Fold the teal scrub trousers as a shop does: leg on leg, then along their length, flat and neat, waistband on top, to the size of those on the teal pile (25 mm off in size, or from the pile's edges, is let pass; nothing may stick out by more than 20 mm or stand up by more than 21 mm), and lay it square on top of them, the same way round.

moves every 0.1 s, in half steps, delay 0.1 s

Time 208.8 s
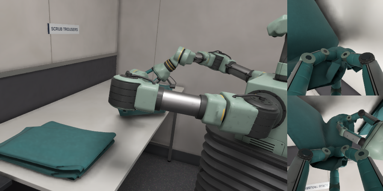C518 R509571508430570513442454432000t500493642i504501640m488505644e607536541 L493595504491573568517568429002t500511643i506500641m490498642e495545393

R516510501494504505500 L491488509492536520500
R517510503494504505500 L492488506496536522500
R516510501496504504500 L493490508496536524500
R516510501496506504500 L493490508499534525500
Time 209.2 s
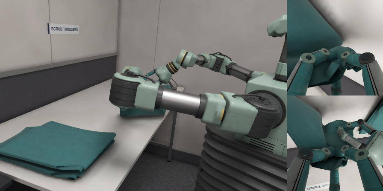C518 R511573508428568512442450436000t500493642i504501640m488505644e610539543 L491594505497575567493566426002t500511643i506500641m490498642e495545395

R515512499496506504500 L494488510499534525500
R516512501493506504500m534482470 L495488507499534525500
R513512500494506505500 L495488507496534524500
R513512500494504505500 L495488507496532524500
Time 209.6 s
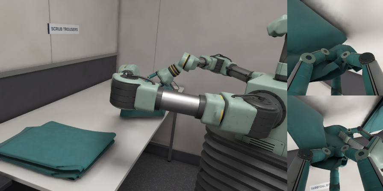C518 R513576508427567512441446440000t500493642i504501640m488505644e612541544 L490592507500575566468563429002t500510643i506500641m490498642e495546397

R512512501496504504500 L496488509498532523500
R512514501495504503500 L497486508498532523500
R512512501496506504500 L497486508498532523500
R511514499496506504500 L499484507498532523500
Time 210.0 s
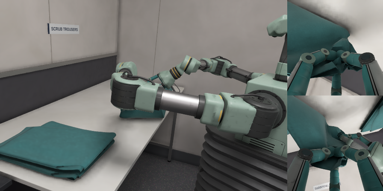C518 R515579508425565512441443443000t500493642i504501640m488505644e613544545 L489590508502576565447556437002t500510643i506500641m489498642e496547399

R509512500496506504500 L499486507499530521500
R509512500495504503500 L499486507499528521500
R507512501495504503500 L499486507499528521500
R507512501496504504500 L501488506499528521500
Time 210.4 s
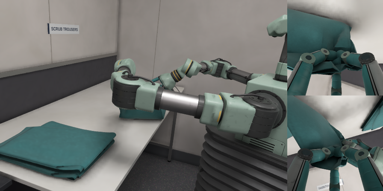C518 R516581509424564512441440447000t500493642i504501640m488505644e614547546 L488589509504577564430547447002t500510643i506499641m489498642e496547402

R507512501496504504500 L501486506498526519500t500477484
R507510501496504504500 L501488506498524519500e504494518
R506510499 L501486506497522517500
R505510497496504502500 L503488505499522516500
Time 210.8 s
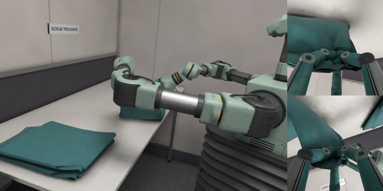C518 R516583509423562513441437449000t500493642i504501640m488505644e615550547 L488587511505578563417538459002t500510643i506499641m489498642e496546404

R505510497496504502500 L502488504498520514500
R504508500 L502490504500520513500
R503504501499502503500
L503494501500506504500
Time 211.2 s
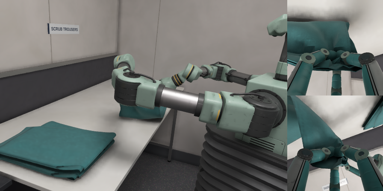C518 R516585509422562513441436452000t500493642i504501640m488505644e615552547 L488586512506579562410531469002t500510643i506499641m489498642e497546406

R504498498
hold
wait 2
B501498500
B505493500
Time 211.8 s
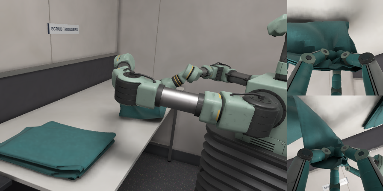C518 R516585509422561513441435452000t500493642i504501640m488505644e615553547 L488586512506579561410531469002t500510643i506499641m489498642e497546406

L502496499 B510484500
B516475500
B522466500
B527459500
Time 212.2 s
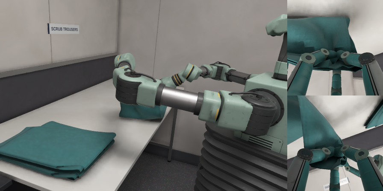C518 R518585517422561513441436451000t500493642i504501640m488505644e617553558 L489586519506579562410531469002t500510643i506499641m489498642e499546417

B531452500
B534447500
B537443500
B539440500
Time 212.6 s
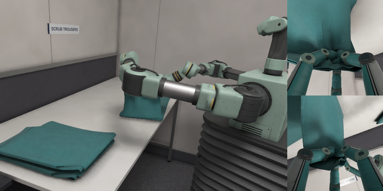C518 R521586540422561513441435452000t500493642i504501640m488505644e620553582 L493586543506579561410531469002t500510643i506499641m489498642e502546441

B540438500
B541437500
B540438500
B538440500
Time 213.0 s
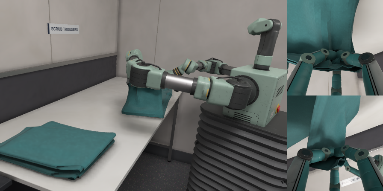C518 R526586570422561513441435452000t500493642i504501640m488505644e625553611 L497586572506579561410531469002t500510643i506499641m489498642e507546470

B536444500
B533449500
B529455500
B524462500
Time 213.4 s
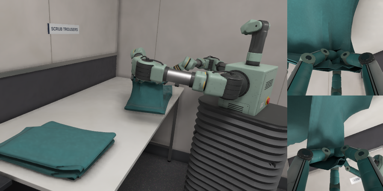C518 R530586596422561513441435452000t500493642i504501640m488505644e629553636 L501586599506579561410531469002t500510643i506499641m489498642e511546495

B520470500
B514478500
B509487500
hold
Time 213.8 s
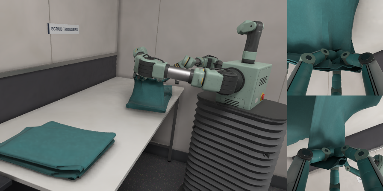C518 R532586610422561513441435452000t500493642i504501640m488505644e630553647 L504586613506579561410531469002t500510643i506499641m489498642e512546506

hold
hold
hold
hold
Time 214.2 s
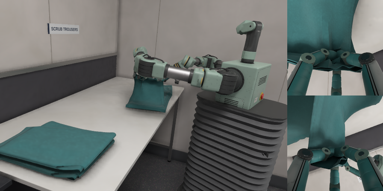C518 R532585609422561513441435451000t500493642i504501640m488505644e630553648 L503585612506579562410531469002t500510643i506499641m489498642e512546506

hold
hold
hold
hold
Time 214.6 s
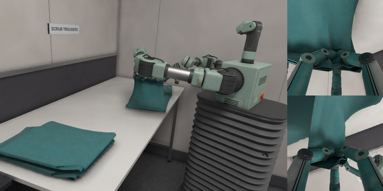C518 R532586610422561513441435452000t500493642i504501640m488505644e630553648 L503586612506579561410531469002t500510643i506499641m489498642e512546506

hold
hold
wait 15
R502486490493506499500 L502486490498500501500
R501474479485510501500 L502474481494500501500
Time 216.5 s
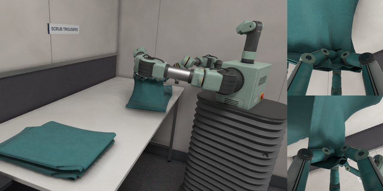C518 R532585609422561513441435452000t500493642i504501640m488505644e630553648 L503586612506579561410531469002t500510643i506499641m489498642e512546506

R499458467479514502500 L500458469492500502500
R500450460479516502500 L498448461489500501500
R501442453478516500500 L499442453489500501500
R501440448478516500500 L498438452489500501500
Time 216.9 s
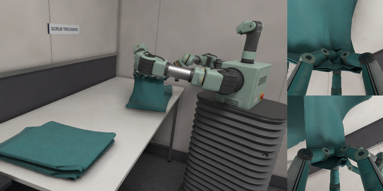C518 R531579604423562512438430465000t500493642i504501640m488506644e626547645 L503579607505582558410529467002t500510643i506499641m489498642e512540503

R500438446476516501500 L499436449491502500500
R499438445478516500500 L498436447491502500500
R499440445478516500500 L497438445491502500500
R499444445478516500500 L497442445490500503500
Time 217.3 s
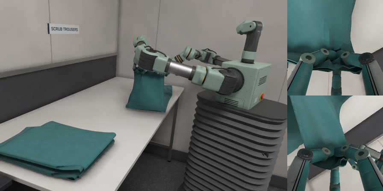C518 R530569595424564511435426481000t500493642i504501640m489506644e620538640 L502569598505585553410527466002t500510643i506499641m489498642e513533498

R499448445479516502500 L497446445489500501500
R501450444481514503500 L500448446489500501500
R501450444481514503500 L499450445489500501500
R501450444483514502500 L500448442489500501500
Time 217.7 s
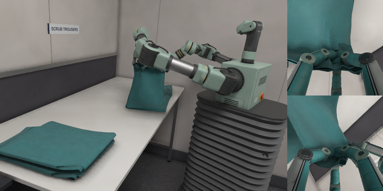C518 R530560585424564510435424496000t500493642i504501640m489506644e616529634 L501560588505588548410524465002t500510643i506499641m489498642e514527493

R501452439483514502500 L499450440489500501500
R501454439483514502500 L498452438491500500500e509468473
R501458439481516503500 L498458438491500500500e510470470
R501464439481516503500 L499462440491500500500
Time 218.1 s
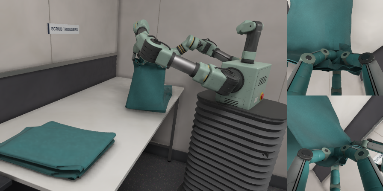C518 R529552573424565510437424512000t500493642i504501640m489506644e612520626 L501552577504590543410522463002t500510643i506499641m489498642e515522487

R501472439483514502500 L499470440489500501500
R501480439484514504500 L497478441489500501500
R499492440486512503500 L497492441
R499504440489510501500 L496504439494500501500
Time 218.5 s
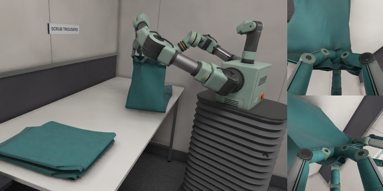C518 R528548563424564510440424525000t500493642i504501640m489507644e608514617 L500548566504592538410519462002t500510643i506499641m489498642e516519481

R498516438491506500500 L498516438494502501500
R499524440494506501500 L498522438
R500526446492506502500 L497524445496500500500
R501522457e473514469 L498522456496500500500
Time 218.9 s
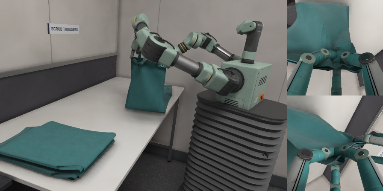C518 R527551554424565510441426530000t500493642i504501640m489507644e603513609 L499551557503593536409518462002t500510643i506499641m489498642e516522472

R502512472496504500500 L500512473
hold
R505498497498500501500
hold
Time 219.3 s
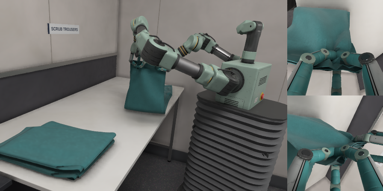C518 R527554549424565510442426534000t500493642i504501640m490507644e601514606 L499554552503594534409517461002t500510643i506499641m489498642e516523469

hold
hold
hold
hold
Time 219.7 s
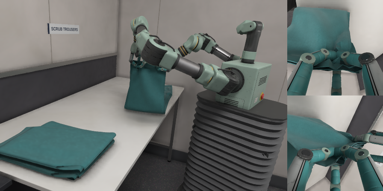C518 R527554549424564510442426533000t500493642i504501640m490507644e601514607 L499554552503594534409517461002t500510643i506499641m489498642e516523469

hold
hold
hold
hold
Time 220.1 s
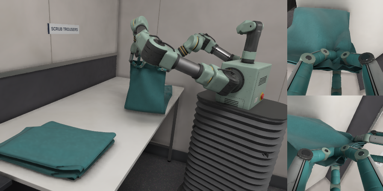C518 R527554549424564510442426533000t500493642i504501640m490507644e601514607 L499554552503594534409517461002t500510643i506499641m489498642e516523469

hold
hold
hold
hold
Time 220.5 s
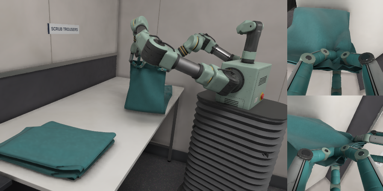C518 R527554549424564510442426533000t500493642i504501640m490507644e601514607 L499554552503594534409517461002t500510643i506499641m489498642e516523469

hold
R504498503 L503498501
R504504509498502501500 L504504507
R506512517496504500500 L506512517498500501500
R509522527494506501500 L507520528
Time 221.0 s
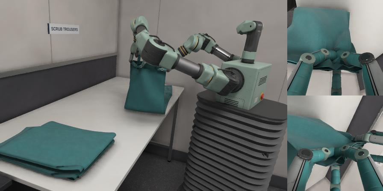C518 R527555550424564510442426534000t500493642i504501640m490507644e601515608 L499555553503594534409517461002t500510643i506499641m489498642e516524470

R509526536 L509526536
R511530539494504501500 L509530540
R511534544496504500500 L510532542498500501500
R511536544494506501500 L510534542
